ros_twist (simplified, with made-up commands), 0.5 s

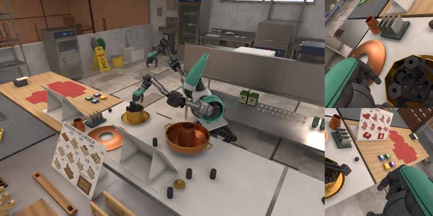R 449 -261 417, 1 0 -100, 97 -25 1, 28, tips 15 17 124, 15 77 125, 7 43 74, -10 40 66, -21 39 60. L 597 -89 177, 1 2 -100, -98 -21 -2, 24, tips 15 -19 124, 15 -73 126, 7 -44 65, -10 -41 58, -22 -41 52. Base. Camera 695 1482 981, -17 -86 -48, -98 19 0

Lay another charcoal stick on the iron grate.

right_twist: {linear: {x: 0.000, y: 0.000, z: 0.000}, angular: {x: 0.00, y: 0.00, z: 0.00}}
right_gripper: {position: 0.029}
right_thumb: {thumb_x: 0.000, thumb_y: 0.000, thumb_z: 0.000}
right_index: {index_x: 0.000, index_y: 0.000, index_z: 0.000}
right_middle: {middle_x: 0.000, middle_y: 0.000, middle_z: 0.000}
right_ring: {ring_x: 0.000, ring_y: 0.000, ring_z: 0.000}
right_little: {little_x: 0.000, little_y: 0.000, little_z: 0.000}
left_twist: {linear: {x: -0.045, y: 0.214, z: -0.016}, angular: {x: -0.01, y: 0.02, z: 0.25}}
left_gripper: {position: 0.030}
left_thumb: {thumb_x: 0.000, thumb_y: 0.000, thumb_z: 0.000}
left_index: {index_x: 0.000, index_y: -0.002, index_z: 0.000}
left_middle: {middle_x: -0.002, middle_y: -0.001, middle_z: 0.009}
left_ring: {ring_x: 0.000, ring_y: 0.002, ring_z: 0.010}
left_little: {little_x: 0.000, little_y: 0.001, little_z: 0.009}
cmd_vel: {linear: {x: 0.000, y: 0.000}, angular: {z: 0.000}}
